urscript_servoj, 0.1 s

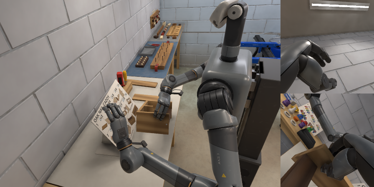R joints 17 48 -47 120 -83 41 100, 329 68 205, 20 54 -82, -32 82 47, 9, tips 17 35 123, 25 61 125, 6 60 124, -14 59 121. L joints -27 41 1 122 16 47 25, 460 294 384, 86 -51 8, 12 3 -99, 41, tips 17 -18 123, 26 -76 125, 6 -76 124, -15 -77 121. Torso joints 780. Base. Camera 39 775 892, 40 -72 -57, -90 -44 -8
servoj([0.3026, 0.8340, -0.8170, 2.1023, -1.4518, 0.7133, 1.7477]) # right
rq_move(231) # right
set_thumb([0.017, 0.035, 0.123]) # right
set_index([0.025, 0.061, 0.125]) # right
set_middle([0.006, 0.060, 0.124]) # right
set_ring([-0.014, 0.059, 0.121]) # right
servoj([-0.4773, 0.7209, 0.0092, 2.1296, 0.2710, 0.8286, 0.4322]) # left
rq_move(145) # left
set_thumb([0.017, -0.018, 0.123]) # left
set_index([0.026, -0.076, 0.125]) # left
set_middle([0.006, -0.076, 0.124]) # left
set_ring([-0.015, -0.077, 0.121]) # left
set_torso([0.780])
set_base([0.000, 0.000, 0.0000])

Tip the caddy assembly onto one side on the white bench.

servoj([0.4431, 0.7862, -0.9366, 2.0506, -1.6879, 0.7151, 1.9601]) # right
rq_move(255) # right
set_thumb([0.026, 0.082, 0.093]) # right
set_index([0.023, 0.031, 0.110]) # right
set_middle([0.006, 0.044, 0.117]) # right
set_ring([-0.013, 0.050, 0.118]) # right
servoj([-0.4767, 0.7212, 0.0083, 2.1301, 0.2704, 0.8283, 0.4319]) # left
rq_move(144) # left
set_thumb([0.017, -0.017, 0.123]) # left
set_index([0.026, -0.075, 0.125]) # left
set_base([0.000, 0.000, 0.0006])
